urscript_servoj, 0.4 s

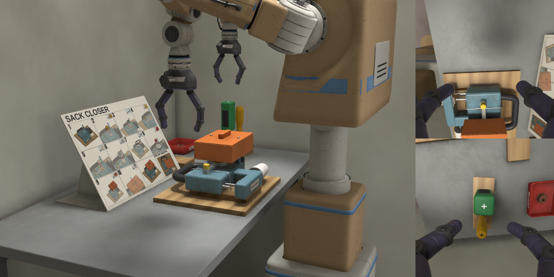R joints 118 29 -129 61 -79 32 122, 486 -385 291, 2 0 -100, 100 -7 2, 57, tips 0 -37 146, 0 37 146. L joints 116 26 -113 117 -70 15 3, 345 199 240, 0 0 -100, 100 6 0, 80, tips 0 49 146, 0 -48 146. Torso joints 597. Base. Camera -342 1331 512, 46 -86 -23, -88 -47 0
servoj([2.0555, 0.5038, -2.2500, 1.0663, -1.3804, 0.5611, 2.1238]) # right
rq_move(139) # right
set_thumb([0.000, -0.037, 0.146]) # right
set_index([0.000, 0.037, 0.146]) # right
servoj([2.0241, 0.4574, -1.9644, 2.0428, -1.2216, 0.2682, 0.0471]) # left
rq_move(94) # left
set_thumb([0.000, 0.049, 0.146]) # left
set_index([0.000, -0.048, 0.146]) # left
set_torso([0.597])
set_base([0.000, 0.000, 0.0000])

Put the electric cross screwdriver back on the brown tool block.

halt
